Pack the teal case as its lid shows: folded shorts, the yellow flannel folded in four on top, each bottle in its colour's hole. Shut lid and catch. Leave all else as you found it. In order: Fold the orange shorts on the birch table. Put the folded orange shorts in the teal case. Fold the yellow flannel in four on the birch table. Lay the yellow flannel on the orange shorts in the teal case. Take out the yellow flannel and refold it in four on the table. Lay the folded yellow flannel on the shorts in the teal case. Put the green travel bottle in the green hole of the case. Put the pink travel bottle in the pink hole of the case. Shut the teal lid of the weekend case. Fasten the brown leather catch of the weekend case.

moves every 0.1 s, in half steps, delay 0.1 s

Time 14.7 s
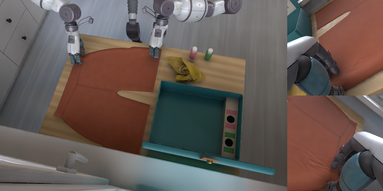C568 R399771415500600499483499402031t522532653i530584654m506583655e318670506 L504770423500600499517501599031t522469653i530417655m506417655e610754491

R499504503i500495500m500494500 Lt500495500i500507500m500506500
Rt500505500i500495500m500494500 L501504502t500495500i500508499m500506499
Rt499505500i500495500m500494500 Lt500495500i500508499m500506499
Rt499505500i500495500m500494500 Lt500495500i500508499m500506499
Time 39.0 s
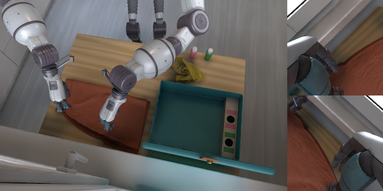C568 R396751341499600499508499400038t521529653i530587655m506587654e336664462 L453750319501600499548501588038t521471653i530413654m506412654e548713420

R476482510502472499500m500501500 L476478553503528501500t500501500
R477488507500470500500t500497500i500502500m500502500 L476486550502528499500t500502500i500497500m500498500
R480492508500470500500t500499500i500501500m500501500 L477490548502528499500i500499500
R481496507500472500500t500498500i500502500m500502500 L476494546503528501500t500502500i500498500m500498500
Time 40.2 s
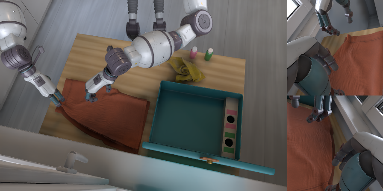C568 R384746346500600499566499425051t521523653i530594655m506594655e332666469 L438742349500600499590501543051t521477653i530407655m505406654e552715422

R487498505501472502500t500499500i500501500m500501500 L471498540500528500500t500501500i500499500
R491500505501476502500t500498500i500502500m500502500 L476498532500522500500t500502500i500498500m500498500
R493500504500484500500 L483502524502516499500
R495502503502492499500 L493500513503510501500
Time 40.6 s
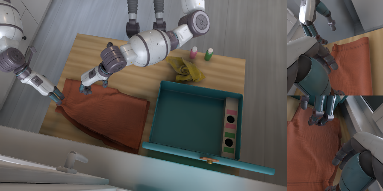C568 R382746347500600499579499438054t521521653i530595655m505596655e333669468 L432742356500600499597501526054t521479653i530405655m505404654e549715422

hold
L500500500
hold
L498500501
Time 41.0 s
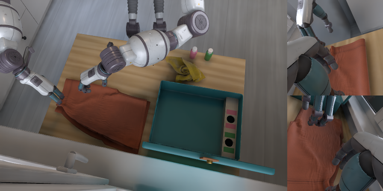C568 R382746347500600500580499440055t521520653i530596655m505596655e333669467 L432742357499600500597501523055t521480653i530404654m505404654e548715422

R499500498500498500500 L487500505500502500500
R499500498500494500500i500499500m500499500 L473502509499506498500t501500500i500501500m500501500
R500502496500490500500 L455504514499510498500
R499506494500488500500t500501500 L442506519500514500500t500499500m500502500
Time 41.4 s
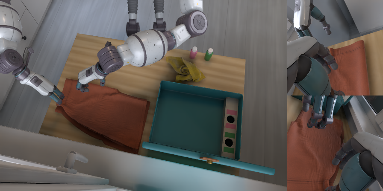C568 R382746347500600500582500442055t521520653i530596655m505596655e334670467 L428742358500600499598500520055t521480653i530404654m505404654e546715421

R499508494500486500500e511500486 L437508521500516500500t500499500i500501500
R497510495501484502500t500502500i500499500m500499500 L437512521500516500500i500501500
R497512495501484502500t500504500i500497500m500498500 L439514522500516500500t500497500i500502500e450484494
R500518496501486502500t500501500i500499500 L439518522500516500500t500499500i500501500m500501500e460468487
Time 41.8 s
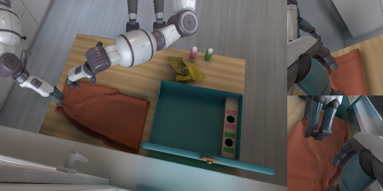C568 R381747346500600500587500451053t521521653i530595655m505595655e336670464 L415744363500600500600500509053t521479653i530405655m505406654e536714421

R502520495500486500500t500503500i500498500 L441520521500518500500t500497500i500501500e466452482
R499518494500484500500t500501500 L441522521500518500500t500494499i500504499m500503499e462450483
R497522495500482500500t500501500m500499500 L443526520500518500500t500499500i500501500m501500500e458452488
R499522494500484500500 L443526520500518500500t500496500i500503500m500502500e453454492
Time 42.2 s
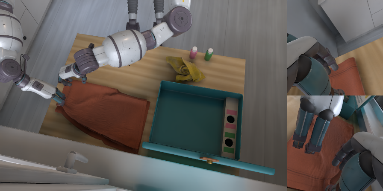C568 R381751345500600500592500461049t521524653i530592655m506593655e338673460 L403749367501600500600499497046t522475653i530408654m505407654e528706418

R497526495501486502500 L445528519500516500500t500502501i500500501m500500501e451458496
R500528496501486502500 L446534521500514500500t500501500m500501500e448466500
R500532496500486500500i500499500m500499500 L451538518500512500500e450470503
R497536495500488500500 L457544517501512502500e451486509
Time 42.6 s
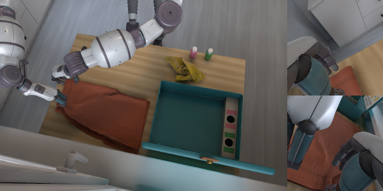C568 R381757344500600500596500471048t521524653i530592655m506593655e342676455 L392755372501600500599499486047t521475653i530408655m506408654e517697417

R498546496500490500500 L468552512501510502500
R499550498500492500500 L480560508500508500500
R500548500 L493552504
R501536497 L498536501498502501500
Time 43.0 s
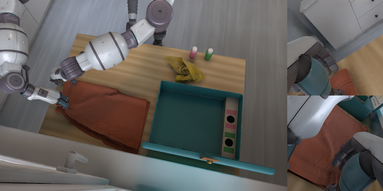C568 R380766343500600500597500478047t521524653i530591655m506592655e346681452 L386766374501600500598499479047t521476653i530408655m506408654e507698420

R500520500 L502520499
hold
R500500500 L500498500500500500500
hold
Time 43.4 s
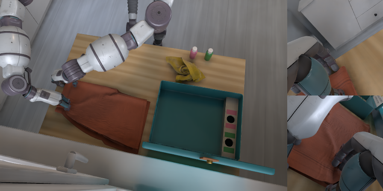C568 R381769343500600500597500478047t521524653i530591655m506592655e347683451 L386769374500600500598500479047t521476653i530408655m506408654e506701421

L500500500
R500500500
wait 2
R500502500 L500502500
R500504500 L500504500
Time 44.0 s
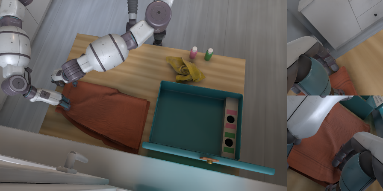C568 R381770343500600500597500478047t521524653i530591655m506592655e347683451 L386769374500600500598500479047t521476653i530408655m506408654e506700421

R500506500 L500506500
hold
R500504500 L500504500
R500504500 L500504500
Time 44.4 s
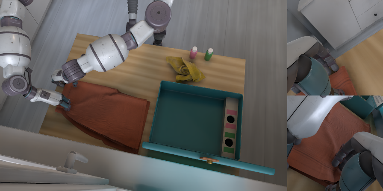C568 R381770343500600500597500478047t521524653i530591655m506592655e347684451 L386770374500600500598500479047t521475653i530408655m506408654e506701422

R500506500
hold
hold
L500504500
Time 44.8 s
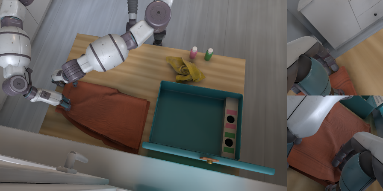C568 R381771343500600500597500478047t521524653i530591655m506592654e347684451 L386770374501600500598499479047t521475653i530408655m506408654e506701422

Rm501500500
R499504498
hold
R500504500
hold
Ri499501500
hold
Rm499500501 Lt501501500
Lt501501501
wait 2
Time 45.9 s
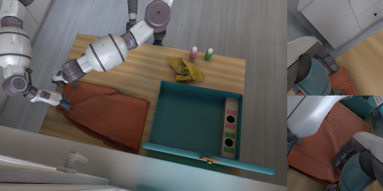C568 R381771343500600500597500478047t521524653i529592655m506591655e347684451 L386770374501600500598499479047t521475653i530408655m506408654e506701422

Rt500501500i501500500m500499500 L502506499t501498500i500503500m500503500
R504504498t500506499i501497499m500498499 L504506498t501492499i500506499m500502500
R505504497t500502500i501499500m500498500 L505504497t502482497i500512498m500505499
R505504497t500504500i500496500m500496500 L505504497t503473493i499517496m500508498
R505504497t500503500m500496500 L506504499t503468490i499519495m500511497
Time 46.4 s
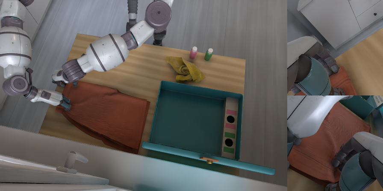C568 R381771343500600500597500478042t521527653i530590654m506589654e348684451 L387770374501600500598499479038t521471653i530414654m506411654e506701421

R506504499t500504500i500496500m500496500 L504504500t502477493m500509498
R506504499t500504500i500496500m500496500 L504502500t501488496i500508498m500507499
R505504497t500504500i500497500 L504502500t501494499i500507499
R505504497t500504500i500497501m500496501 L506502499t501493498i500508498m500504500
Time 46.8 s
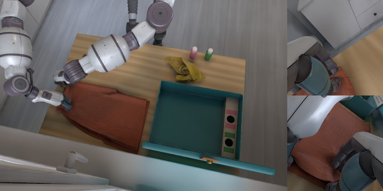C568 R382771343500600500597500478035t522530653i530585654m506585654e348684450 L388770374500600500598500479004t523448648i529426652m506421652e508701421

R505504497t500505500i500497501m500496501 L505504497t500495499i500507498
R506504499i500496501m500496501 L505504497t501494499i500508498m500503500
R506504499t499505500i500495500m500496500 L505504497t500495499
R505504497t499505500i500495500m500495500 L508504498t501488496i500513496m500505499
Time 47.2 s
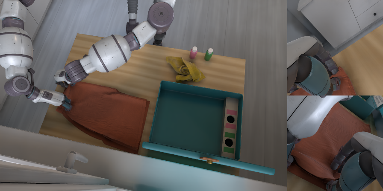C568 R384771343500600500597500478027t522533654i530581655m506580655e348684450 L389771373500600500598500479003t523448649i529426653m506424652e509702421

R505506497t500506500 L508504498m500506499
R506506499t500507500i500495500m500495500 L507504496t502482493i500518494m500508498
R506504499t500507499 L507504496t502481492i500519493m501508497
R505504497t501515496i499490497m500495499 L508506498t502480492i500519493m501508497
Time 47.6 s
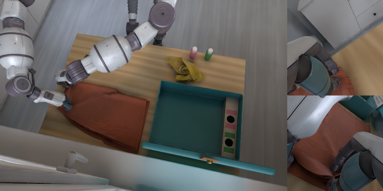C568 R385771342500600500597500478017t521538654i530575655m506575654e348684450 L390771373500600500598500479000t523447649i530427653m506426653e510702421

R505504497t503526490i499482493m501491496 L508506498t502480491i499520492m501508497
R505504497t504533486i499477490m501489495 L506504499t502480491
R505504497 L508504498t502479491i499521492m500509497
R504504498
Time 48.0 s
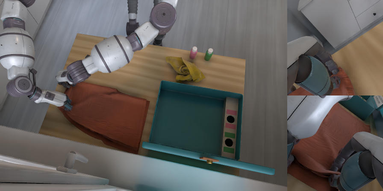C568 R386771342500600500597500478000t522548651i529569653m506569653e349685449 L391771373500600500598500479000t523446649i530427654m506427653e512702420

Rt503527488 L504506498i500522491m500509496
R502504499i500480492m500494498 Lt503478490i499523491
Rt503527488 Lm501510496
Rt503528488i500479491 L502504499
Ri500479491m500493497
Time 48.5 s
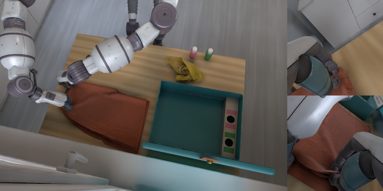C568 R387771342500600500597500478000t522549651i529569654m506566652e349685449 L392770373500600500598500478000t523446649i529427654m506428654e512702420

Ri500478491 Lt503477490i500523491
Rt504529487m501493497
hold
Rm501493497 Lt502476489i498524490m500510495
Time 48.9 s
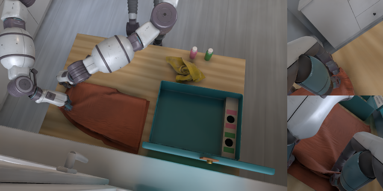C568 R387771342500600500597500478000t520549651i525568654m506565652e349685449 L392770373500600500598500479000t523446650i531428655m506428654e512702420

Rt505530487i504478491 Lm500511495
R499498498 L502500499
R501486497 L504488498
R504468498i504477490 L507468496
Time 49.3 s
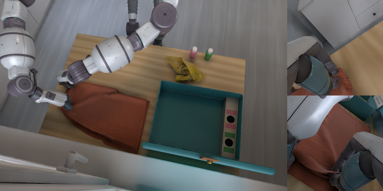C568 R387770342500600500597500478000t520549652i525568654m506565652e349684449 L392770373500600500598500479000t521446650i527427655m506429654e513702420

R511450499498498501500t505531486 L509450495
R515438499m501493496 L515438494
R521436498m501493497e495468498 L518436495e525452478
R523440497 L524440494502502499500e528440476
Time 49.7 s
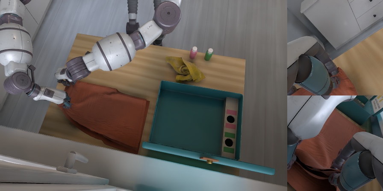C568 R389760342500600499598500479000t523550652i530568655m506564652e347681450 L395760372500600500598500479000t521446650i527427655m506429654e516699418

R526442493 L528440493
R530446493 L532444493
R534448492 L535446493
R538448492 L540448491
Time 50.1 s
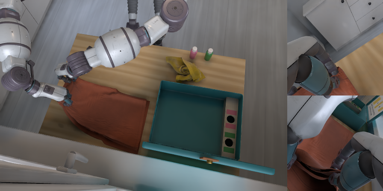C568 R394750341500600499598500479000t523549652i530568655m506564652e347675450 L399749371500600500597499478000t521446650i527427655m506429654e522689414

R541452492 L542450490
R545456491e512476485 L545452491e545472491
R546458490 L546458490e546474492
R550460488 L548460489e546476494
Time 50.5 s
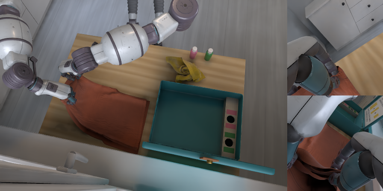C568 R403739339500600499598500479000t523550652i530568655m506564652e348672448 L409738369500600500597500478000t521446650i527427655m506429654e531684412

R548462489 L551462490
R551464490 L553464489
R554468488 L554470488
R557474489 L558474486
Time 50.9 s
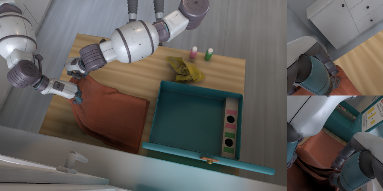C568 R412732337500600499598500478000t523550652i530568655m506564652e351668444 L418731367500600500597500478000t521446650i527427655m506429654e541680411

R559480488e526486476 L561478487e552488500
R561484487e527486475 L562484486e553488502
R561486487e530488471 L562486486
R561492487 L562492486
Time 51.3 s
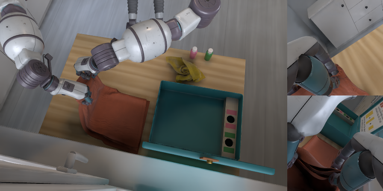C568 R426727334500600499598500479000t523550652i530568655m506564652e356666439 L432726363500600500597500478000t521446650i527427655m506429654e551678411

R561496487 L562496486
R562502486 L563502488e545520508
R562504486 L562504486e546518510
R561508487 L562510486
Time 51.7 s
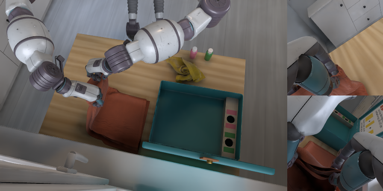C568 R436727331500600500598500478000t523550652i530568655m506564652e363665434 L443726361500600500597500478000t521446650i527427655m506429654e561680412

R559512488e535500473 L562512486
R553514489 L555514490
R542512490 L545512491
R526510493 L526510493
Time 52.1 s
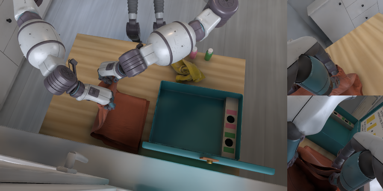C568 R450729329499600500598501479000t523550652i530568654m506564652e370666429 L457728358500600500597500478000t521446650i527427655m506429654e570682415

L510504497
hold
hold
hold
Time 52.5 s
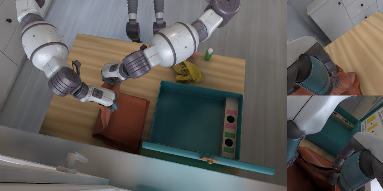C568 R452730328500600499598500479000t523550652i530568654m506564652e372666427 L459729357500600500597500478000t521446650i527427655m506429654e572683415

hold
hold
hold
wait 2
R511504499 L511504499
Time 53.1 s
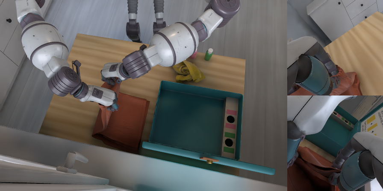C568 R452730328500600499598500479000t523550652i530568654m506564652e372667428 L459729357501600500597500478000t521446650i527427655m506429654e572683415

R525508496 L525510496
R539518493 L541520492500498500500
R547524491503500501500e535506480 L549526491e533510512
R551532490e538508478 L551532490e534512514
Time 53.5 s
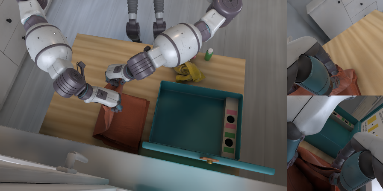C568 R457733327500600500598500478000t523550652i530568654m506564652e374668426 L465732357501600500598499478000t521446650i527427655m506429654e575685416

R548532489e536512482 L548534489e532514515
R545538491e532520484 L546540490e528518515
R540540491e531520486 L542540490e523520513
R538542492499500498500e531522486 L538544492e523520513
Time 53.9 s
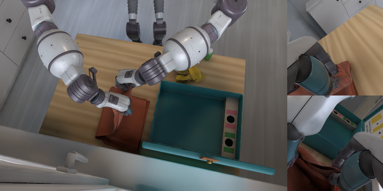C568 R467740325499600501598501478000t523550652i530568654m506564652e382670422 L474739354500600500598500478000t521446650i527427655m506429654e581688419

R537546492e530524489 L537548492e520522512
R534550492 L535550493e515524512
R530550493 L532550493e513522511
R528550493 L529552492e510522511
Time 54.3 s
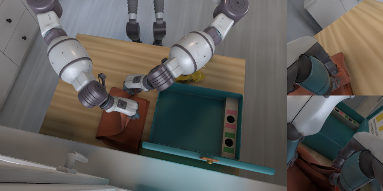C568 R474749323500600501598500479000t523550652i530568654m506564652e389675419 L482749353500600500598500478000t521446650i527427655m506429654e585692421

R524550494 L526552493e510522511
R520542494 L519546497e506520508
R513532498 L514532497
R506516499 L506516499
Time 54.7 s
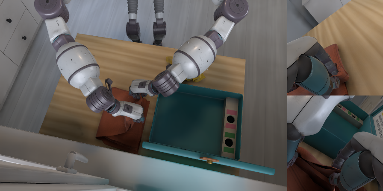C568 R479759322500600501598500478000t523550652i530568654m506564652e395681417 L486759352500600500598500478000t521446650i527427655m506429654e587697423

hold
hold
hold
hold
hold
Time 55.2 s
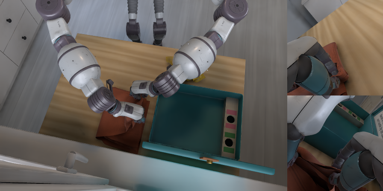C568 R479760323500600500598500478000t523550652i530568654m506564652e396682417 L487760352500600500598500478000t521446650i527427655m506429654e587698424

R500504500 L498504501
R500508500 L496506500
R498514501 L496512500
R497516499 L494516501
R497518499 L492520502
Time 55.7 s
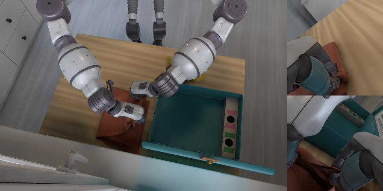C568 R479762323500600500598500479000t523550652i530568654m506564652e396683417 L486762352500600500598500478000t521446650i527427655m506429654e586698424

R497518499 L491518500
R497516499 L496514500
R498512501 L497510499
L498506501
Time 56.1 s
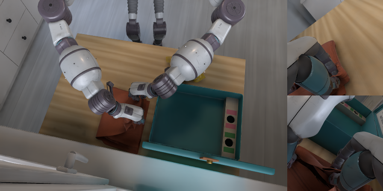C568 R478765322500600501598500478000t523550652i530568654m506564652e396685418 L485765352500600500598500478000t521446650i527427655m506429654e585700424

R500502500
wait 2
Rt503530487
Rt502519492i499486494m500500499 Lt503487494i502515494m501504497
Rt500497499i499504499m500513501 Lt501508501i503499499m500493500
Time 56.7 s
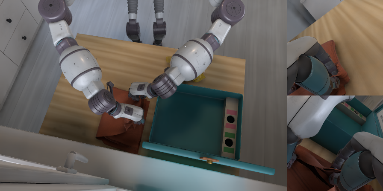C568 R478766322500600500598500478000t523550652i530568655m506564652e396685418 L485766352500600500598500478000t521446650i527427655m506429654e584701424

Rt499482501i500516500m500520502 Lt500523503i502488500m500486500
Rt499478502i500518500m500522502 Lt500525504i501485500m500485501
Rt499478502i500516501m500513501 Lt500522503
Rt499485500i500506500 Lt500508500i500495500m500496500
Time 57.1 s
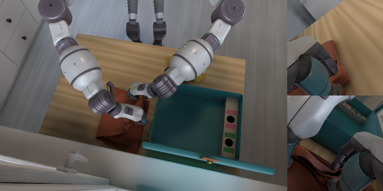C568 R479766322500600500598500478030t522534653i530584654m506584654e396685418 L485766352500600500598500478031t522467653i530416654m506415654e584701424

Rt499490500 Lt500501500
Ri500499500
Rt499498500m500499500
Rt499501500
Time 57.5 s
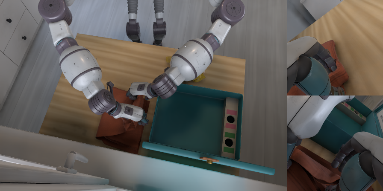C568 R479766322500600500598500478044t521522653i530586655m506586654e396685418 L485766352500600500598500478037t522471653i530413654m506413654e584701424

Rt500503500
Rt500504500
Rt500505500
Rt500505500
Rt500504500
Rt500503500
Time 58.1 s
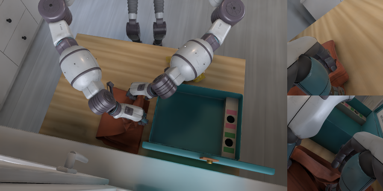C568 R478766322500600500598500478039t521527653i530586655m506586654e396685418 L485766352500600500598500478037t522471653i530413654m506413654e584701424

Rt499503500
hold
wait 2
R500486500 L502486499
R502470499t500499500 L504470498
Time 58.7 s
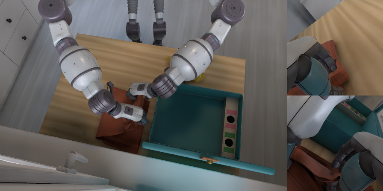C568 R478766322500600500598500478035t521531653i530586655m506586654e396685418 L485766352500600500598500478037t522471653i530413654m506413654e584701424

R502446499500502500500e490464498 L504448498498500501500e512472496
R498436501t500498500i500501500m500501500e486458498 L500436500i500499500e512466496
R482434500 L494434501e506468495
R462446500500500500500t501498500i500502500m500502500 L485446506t500502499i500498500m500498500e499476494
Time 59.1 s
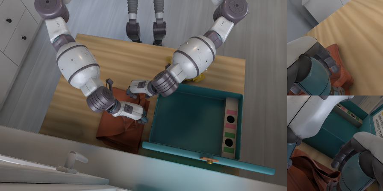C568 R479756322500600500597500478036t521530653i530586655m506586654e394679417 L485756352500600499598500478037t522471653i530413654m506413654e586696423

R443460498t501498500 L479460506e496482493
R434470498m500502500 L474470507t500502500e492486493
R431480497t500498500i500501500 L475480508i500499500m500499500e490492494
R431482497t500498500i500502500m500502500 L474480507t500502500i500498500m500498500e487492493
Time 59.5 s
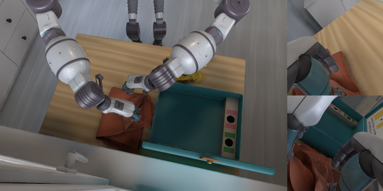C568 R469748322500600500597500478040t522528653i530588655m506588654e387675420 L482748353500600500598500478041t522473653i530411654m506411654e586692422

R429490498t500498500m500502500 L475490508t500502500e488496495
R429494498 L473494509e488498495
R440496497t500498500i500501500 L477496507i500499500m500499500e489498497
R457498500i500501500m500501500 L482498505t500501500e492500497
